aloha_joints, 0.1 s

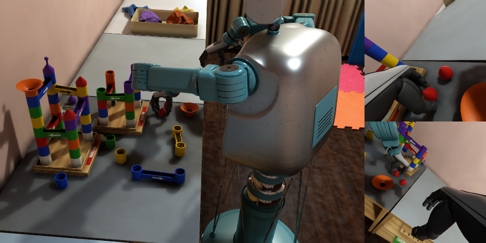R joints 69 73 -68 127 62 -55 28, 460 -251 899, 0 0 -100, 87 50 0, 57, tips 15 11 124, 21 82 126, 4 83 126. L joints 89 11 -114 93 36 -71 107, 524 22 763, 1 0 -100, -100 -8 -1, 33, tips 15 -20 125, 21 -69 126, 4 -67 126. Torso joints 255. Base. Camera -381 1066 1663, 50 -66 -57, -78 -63 4
[1.546, 0.200, -1.993, 1.615, 0.636, -1.236, 1.867, 0.34, 0.015, -0.020, 0.125, 0.021, -0.069, 0.126, 0.004, -0.067, 0.126, 1.212, 1.269, -1.195, 2.219, 1.078, -0.968, 0.495, 0.59, 0.015, 0.011, 0.124, 0.021, 0.082, 0.126, 0.004, 0.083, 0.126, 0.255, 0.000, 0.000, 0.000]

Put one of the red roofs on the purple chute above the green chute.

[1.545, 0.200, -1.993, 1.615, 0.636, -1.236, 1.867, 0.18, 0.016, -0.032, 0.123, 0.021, -0.062, 0.124, 0.004, -0.063, 0.124, 1.212, 1.269, -1.195, 2.219, 1.078, -0.968, 0.495, 0.60, 0.015, 0.010, 0.124, 0.021, 0.082, 0.126, 0.004, 0.083, 0.126, 0.255, 0.000, 0.000, 0.000]
